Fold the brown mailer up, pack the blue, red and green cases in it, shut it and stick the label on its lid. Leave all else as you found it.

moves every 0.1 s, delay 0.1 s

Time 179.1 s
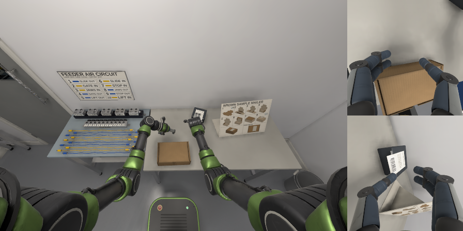C552 R547707403529544585515410542036t500473645i512526646m488526646e549653278 L490714374525594524596478486060t500539646i512462646m488462647e449653277 E500552

hold
R500500499
R500504499e500504502 L500504499e500504502
R500512499e500512502 L500512499e500512502
R500522499e500520502 L500521499e500520502
R500529499e500525503 L500529499e500525502
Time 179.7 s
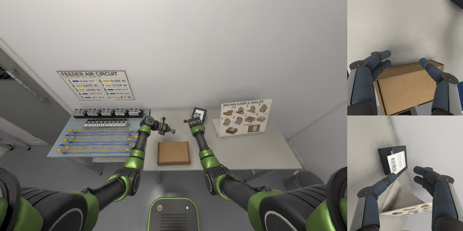C552 R547707403529544585515410541036t500473645i512526646m488526646e549654279 L490715374525594524596478486060t500539646i512462646m488462647e449654278 E500552

R500532499e500526503 L500532500e500527503
R500530499e500527502 L500531499e500527502
R500528499e500527502 L500528499e500527502
R500524499e500527502 L500525499e500527501
R500519499e500526501 L500519499e500526500
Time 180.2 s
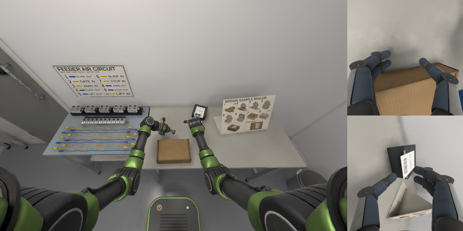C552 R547709403529544585515410541036t500473645i512526646m488526646e549653279 L490716374525594524596478486060t500539646i512462646m488462647e449653278 E500552

hold
hold
hold
hold
R503499500502500499500
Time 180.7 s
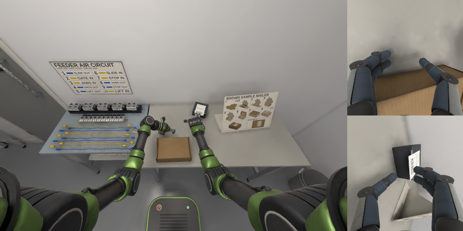C552 R547707403529544585515410541036t500473645i512526646m488526646e549653278 L490714374525594524596478486060t500539646i512462646m488462647e449653277 E500552

R505497502503501498500
R505498501503501498500
hold
hold
R500499499
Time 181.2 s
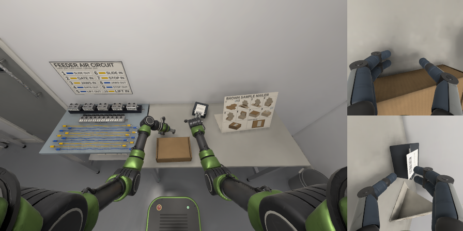C552 R548706404530541586514409538036t500473645i512526646m488526646e549653278 L490714374525594524596478486060t500539646i512462646m488462647e449653278 E500552

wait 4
R501498499
hold
hold
hold
R504503509
R508506519
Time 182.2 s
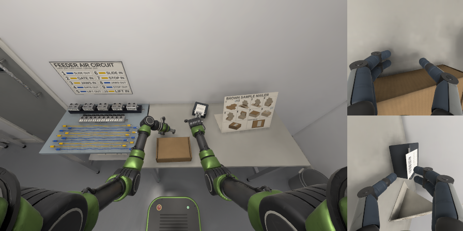C552 R548706404530541586514409538036t500473645i512526646m488526646e549653279 L490714374525594524596478486060t500539646i512462646m488462647e449653278 E500552

R510506525
R510504525
R508502521
R507500518
hold
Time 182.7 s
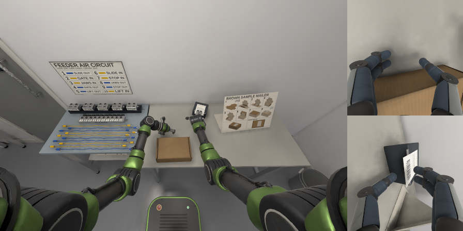C552 R552708412531541586514409538036t500473645i512526646m488526646e549649287 L490714374525594524596478486060t500539646i512462646m488462647e449653277 E500552

R502499505
hold
hold
R500499499
hold
Rt500504500i500496500m500496500
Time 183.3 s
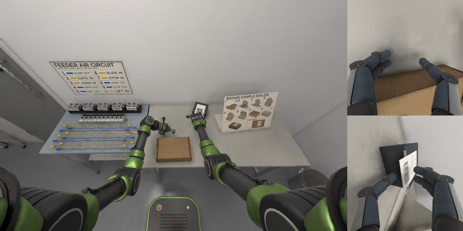C552 R553708416530541586514409538036t500473645i512526646m488526646e549647291 L490714374525594524596478486060t500539646i512462646m488462647e449653277 E500552

hold
Rt500504500i500496500m500496500
Rt500504500i500496500m500496500
Rt500504500i500496500m500496500
Rt500504500i500496500m500496500
Rt500504500i500496500m500496500
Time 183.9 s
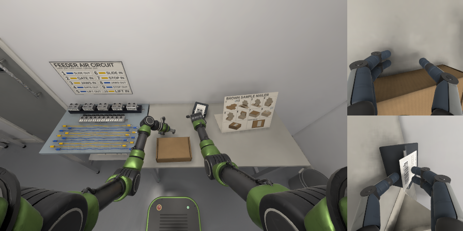C552 R553708416530541586514409538024t500479645i512520646m488520646e549647291 L490714374525594524596478486060t500539646i512462646m488462647e449653277 E500552

Rt500504500i500496500m500496500
Rt500504500i500496500m500496500
Rt500504500i500496500m500496500
Rt500504500i500496500m500496500
Rt500504500i500496500m500496500
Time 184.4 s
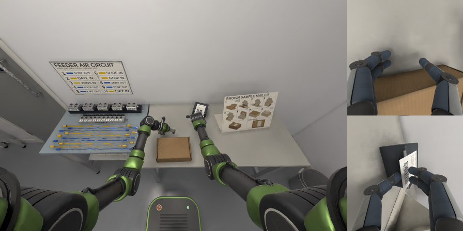C552 R553708416530541586514409538013t500485645i512515646m488515646e549647291 L490714374525594524596478486060t500539646i512462646m488462647e449653277 E500552

Rt500504500i500496500m500496500
Rt500504500i500496500m500496500
Rt500504500i500496500m500496500
Rt500504500i500496500m500495500
Rt500504500i500496500m500495500
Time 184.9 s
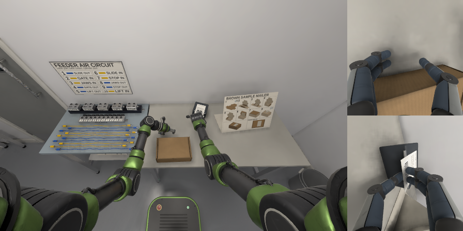C552 R553708416530541586514409538001t500491645i512509646m488509646e549647291 L490714374525594524596478486060t500539646i512462646m488462647e449653277 E500552

Rt500503499i500498499m500498499
Rt500507496i500495497m500495497
Rt500512493i500492495m500492495
Ri500491496m500491496
Ri500490496m500490496
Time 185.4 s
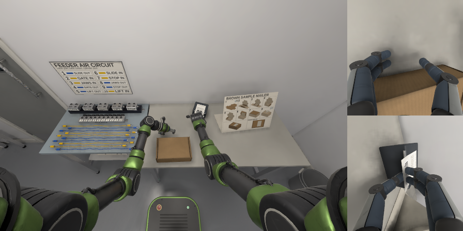C552 R553708416530541586514409538000t500493645i512508646m488508646e549647291 L490714374525594524596478486060t500539646i512462646m488462647e449653277 E500552

hold
hold
R497492491 Lt500492500i500508500m500508500
R494483484 Lt500488500i500512500m500512500
R491471477 Lt500488500i500512500m500512500
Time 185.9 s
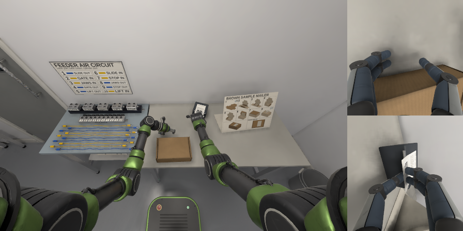C552 R553708416531540586514408538000t500494644i512507646m488507646e549647291 L490714374525594524596478486057t500538646i512463647m488464647e449653277 E500552

R490456476 Lt500496499i500503499m500503499
R492445480 Lt500486496i500510498m500511498
R492442480500499500500 Lt500497500i500501500m500502500
R485454467500498499500t500508497 Lt500488497i500510498m500510498
R476471449500497499500 Lt500503502i500500501m500499501
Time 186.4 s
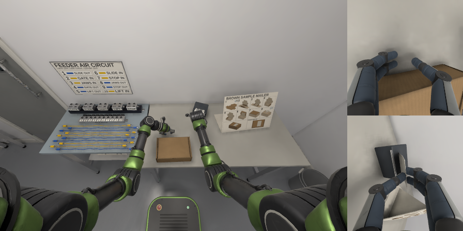C552 R549691407530541586514409539000t500495643i512507646m488507646e549652281 L490714374525594524596478486027t500521644i512477645m488478646e449653278 E500552

R469486433500495499500 Lt500495499i500504499m500505499
R465494425501494499500 Lt500505502i500497501m500497501
R464498423501492498500 Lt500504501i500498501
R464499423502491498500 L502496497
R463499423502489499500 L509480490496500504500
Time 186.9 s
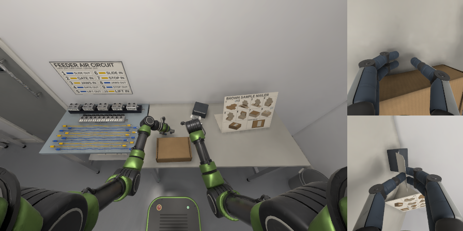C552 R537684382524541588510409540000t500494644i512507646m488507646e551659258 L490714374525594524596478486026t500522645i512478646m488479646e449653278 E500552

R463498424501487499500 L518461480492500508500
R461498425500486500500 L525447472489498512500
R457499428500485500500 L528442467488496514500
R449505436499485502500 L530441465487493515500
R444513447498486502500 L529444467487492514500
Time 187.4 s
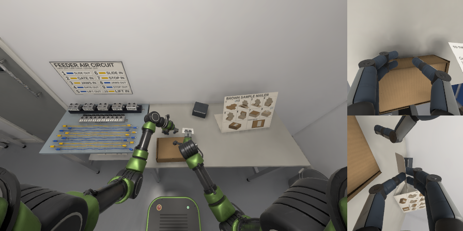C552 R519684349507540591501408540000t500494644i512507646m488507646e563659233 L497698365512598513599489490029t500524645i512477646m488478646e453654276 E500552

R454523462498490502500 L521460476491493510500
R469532474498494501500 L511478487495496506500
R485532482
R494527485
R498518489
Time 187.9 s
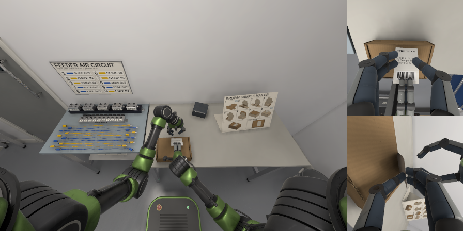C552 R505693336497542591498409542000t500494644i512507646m488507646e567658232 L504685357500600504600500497029t500524645i512477646m488478646e457653277 E500552

hold
R499503497500499501500
hold
hold
hold
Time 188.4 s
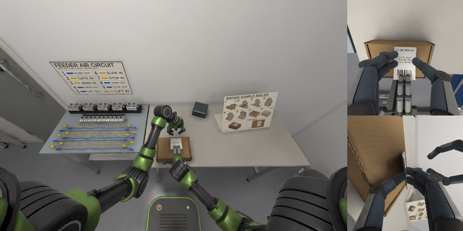C552 R504697334496542591498409542000t500494644i512507646m488507646e569658231 L504685357500600504600500497029t500524645i512477646m488478646e457653278 E500552

R500503497 L500515494
R500506495 L500530489
L500542484
Rm500490495 L500543484
L500537487499500500500
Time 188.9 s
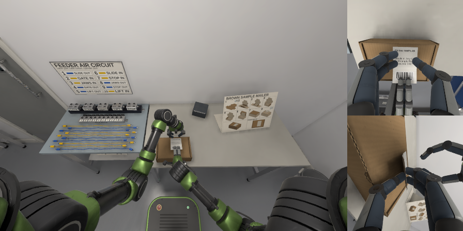C552 R505699333496542591498409542000t500494644i512507646m488507646e569658231 L504693355500600504600500497029t500524645i512477646m488478646e456654274 E500552

R500500499 L500530491498500500500
L500523494497500500500
L500519496
L500512497
L499510497499500500500
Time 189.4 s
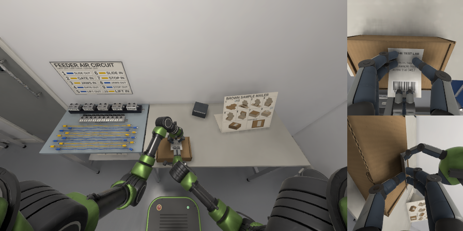C552 R505699333496542591498409542000t500494644i512507646m488507646e569658231 L504704352500600501600500497029t500523645i512477646m488477646e455655271 E500552

hold
Li500499501
Lt500497500i500502500m500502500
Lt500494498i500504499m500505499
L499510498t500492498i500506499m500506499
L499511498t500492498m500506499
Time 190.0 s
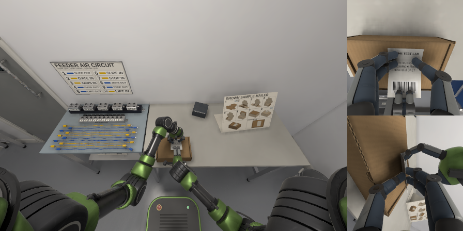C552 R505699334496542591498409542000t500494644i512507646m488507646e569658231 L504705352500600501600500497024t500520643i512478645m488478645e455655272 E500552

L500511498t500495499i500506500
Lt500498500i500504500
Lt500501501i500502501m500503501
Lt500503501i500501501m500501501
Lt500505502i500500502
Lt500506502i500499502m500499502
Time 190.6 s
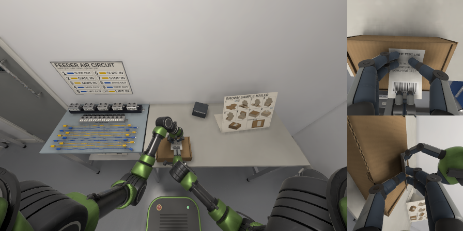C552 R505699334496542591498409542000t500494644i512507646m488507646e569658231 L504705353500600501600501497018t500515643i512480644m488480645e456655272 E500552

Rt500506498i500493497m500493497 Lm500498502
Rt500502499i500497499m500498499 Lt500507502i500498502
Rt500499500i500501500m500501500
Rt500498500i500502500m500502500
Rt500497500i500504500m500503500 Lt500506502
Rt500496500i500505500m500505500 Li500498502
Rt500490500i500507500m500508500 Lm500498502
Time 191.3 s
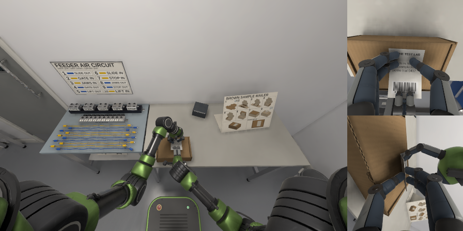C552 R505699334496542591498409542000t500492645i512509646m488508646e569658232 L504705353500600502600500498020t500518643i512480644m488480645e456655272 E500552

Rt500489500i500506500
Rt500490501
Rt500493501m500502501
hold
R500500498t500499500
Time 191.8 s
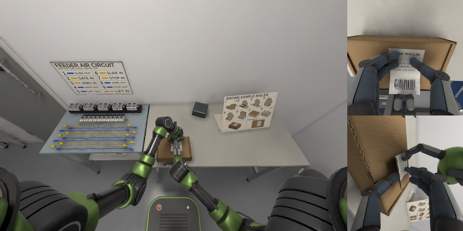C552 R505699334496542591498409542020t500479645i512516646m488516646e569658232 L504705353500600502600500498021t500518643i512480645m488480645e456655272 E500552

R500500496
R501500494t500502500
R501500493
R501499492t500504500
R501499490t500505499
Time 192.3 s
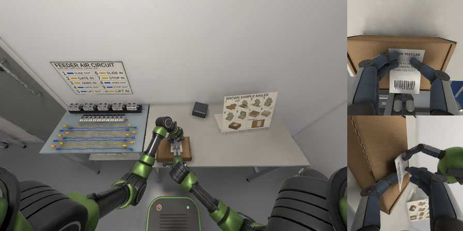C552 R505699332496542591498409542023t500477646i512516646m488517647e570658231 L504705352500600501600500497021t500518643i512480645m488480645e456655272 E500552

R501498489t500506499
R501498488t500506498
R501498487t500507497i500501500
R501498487
R501498486t500507497
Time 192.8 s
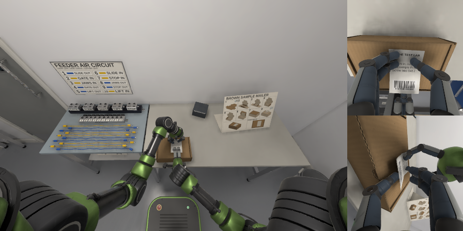C552 R505699330496541591498409541021t500479647i512516646m488517647e572657230 L504705352500600501600500497022t500519643i512480645m488480645e456655272 E500552

R501498486t500507496
R501498486t500507496
R501498487
R501498488t500507496
Rt500506497
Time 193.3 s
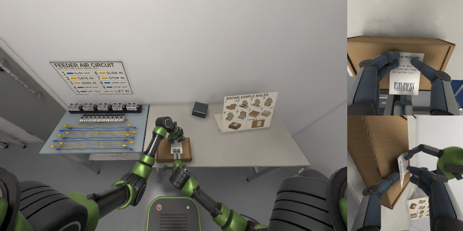C552 R505698327496541591498409541019t500481646i512517646m488517647e574657229 L504705352500600501600500497022t500520644i512481645m488481645e455655272 E500552

Rt500498501
Rt500496502
Rt500496502
hold
hold
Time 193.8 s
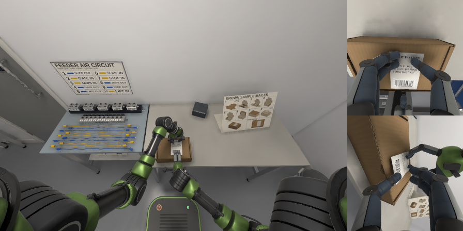C552 R505698325496542591498409542017t500483645i512517646m488517647e575657229 L504705353500600501600500497022t500520644i512481645m488481645e455655272 E500552

R500501501
R500501502
R500502503
hold
hold
hold
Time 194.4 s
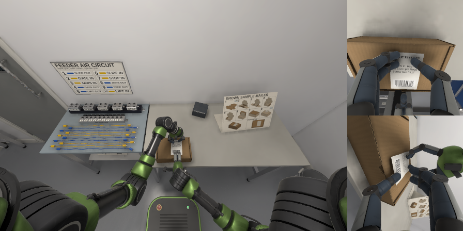C552 R505698325496542591498409542018t500482645i512517646m488517647e575657230 L504705353500600501600500497022t500520644i512481645m488481645e455655272 E500552

R505497489 L499511498502500500500
R513495477 L499510497506500500500
R526493467 L499505497505500500500
R537492465 L499500498502500500500
R546492465 L499494499498500500500
R547493466 L499489496i500497501
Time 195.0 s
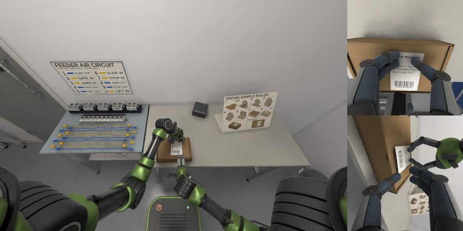C552 R512696316496542591498409542018t500482645i512517646m488517647e585653224 L504705352500600506600500497023t500521644i512480646m488481645e455656269 E500552

R534495475 L500489482498500500500m500497501
R519497485 L500493467t500501501m500498500
R498499499 L499499499500500500500i500499500
hold
hold
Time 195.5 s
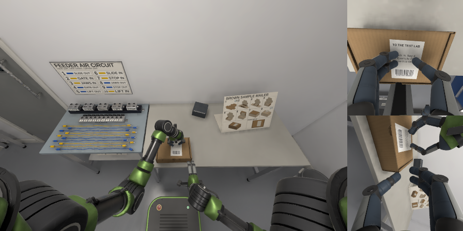C552 R524695307496542591498409542018t500482645i512517646m488517647e596645216 L504702346500600504600500497029t500524646i512478646m488478647e453657265 E500552

hold
hold
R503499495 L500503483500500500500
R506498491 L500508470499500500500
L499513471497500500500
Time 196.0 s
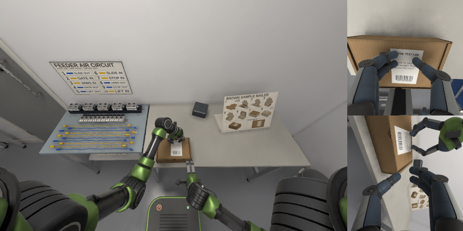C552 R523695307496542591498409542018t500482645i512517646m488517647e596646216 L504703348500600504600500497029t500524646i512477646m488477647e453657265 E500552

R503499495 L499515482
L499511493499500500500
L499510496502500501500t500501500
L499510496503500501500
L499509496504500500500
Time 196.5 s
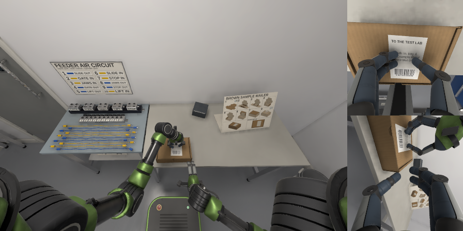C552 R524695307496542591498409542018t500482645i512517646m488517647e598645217 L504705344501600503600499497029t500523645i512477646m488477646e453658263 E500552

L499504496502501500500t500502501i500500501m500500501
L498499497500501500500
L499493497498500501500m500500502
L499489495497500500500t500502501i500499501
L500488482t500501500
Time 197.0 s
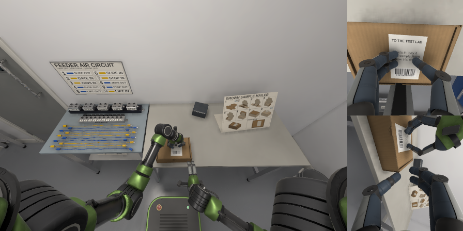C552 R524694306496542591498409542018t500482645i512517646m488517647e598645216 L504704343500600506600500497030t500524646i512477647m488477647e452658261 E500552

L501493468t500499500i500500499
L501503469499500500500m500500499
L500510480498500500500
L500515493497500500500
L499517498
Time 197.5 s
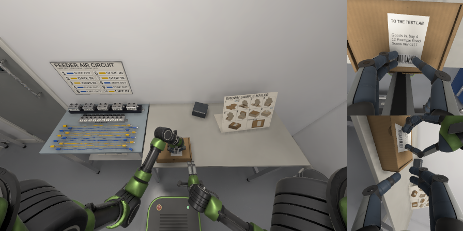C552 R524694307496542591498409542018t500482645i512517646m488517647e598645217 L504704334500600503600500497030t500524646i512477646m488477647e450659256 E500552

L499512500500500500500
L499510499503500500500t500501500
L499510499504500501500i500500501
L499509499505500501500m500500501
Lt500502501
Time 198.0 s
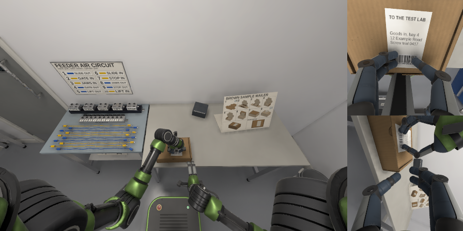C552 R524695307496542591498409542018t500482645i512517646m488517647e598645217 L505705334501600505600499497029t500523645i512477646m488477646e450659256 E500552

Li500500501
Lm500500502
hold
hold
Rt500491500i500508500m500509499 L499503500t500513501i500489501m500489502
Rt500487500i500513500m500513499 L498494500t500521501i500480501m500481502
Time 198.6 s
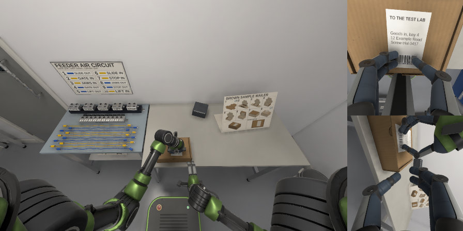C552 R524694307496542591498409542018t500482645i512517646m488517647e598645217 L505705334500600507600500497029t500524645i512478647m488477646e449659254 E500552

Rm500512500 L494478501t500524501i500478500m500477502
L486463501t500515499i500485499m500480500
L471460500t500500499i500498499m500495499
Rt500499500 L455467500t500494500i500504500m500504499
L445477500i500505500
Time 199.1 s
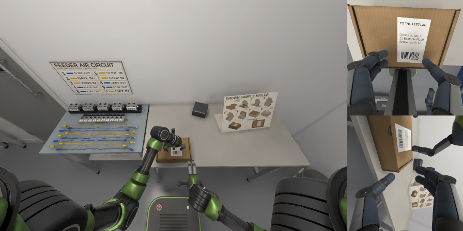C552 R524694306496542591498409542044t500469645i512530646m488529647e597645216 L497694334500600508600500497068t500543645i512459647m488457647e448660253 E500552

L440481501m500505500
L439483502
L442484502t500499500
L458489501
L477494499
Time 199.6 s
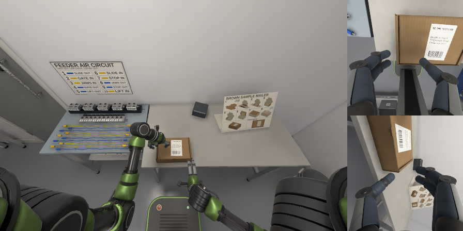C552 R524694306496542591498409542044t500469645i512530646m488530647e598645216 L476687335501600508600499497061t500540646i512461647m488462647e446660250 E500552

L491498499
hold
hold
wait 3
R499499498
hold
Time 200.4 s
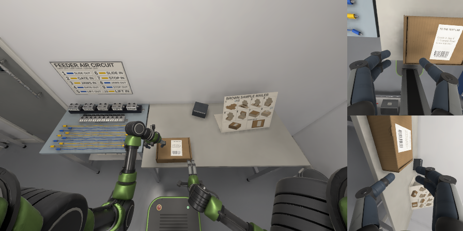C552 R524695306496542591498409542044t500469645i512530646m488530647e598645216 L472686335500600507600500497061t500539646i512461647m488462647e445660250 E500552

hold
hold
hold
hold
hold
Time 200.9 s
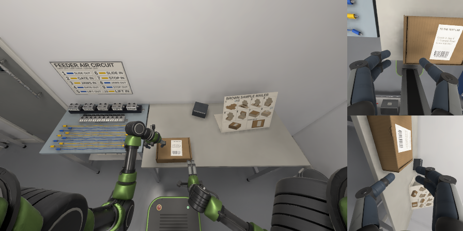C552 R524694306496542591498409542044t500469645i512530646m488530647e598645217 L472686335500600507600500497061t500539646i512461647m488462647e445660250 E500552

hold
hold
hold
hold
hold
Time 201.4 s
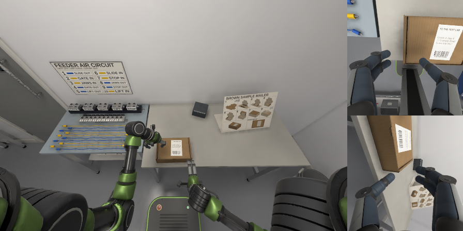C552 R524694306496542591498409542044t500469645i512530646m488530647e598645217 L472686335500600507600500497061t500539646i512461647m488462647e445660250 E500552

done
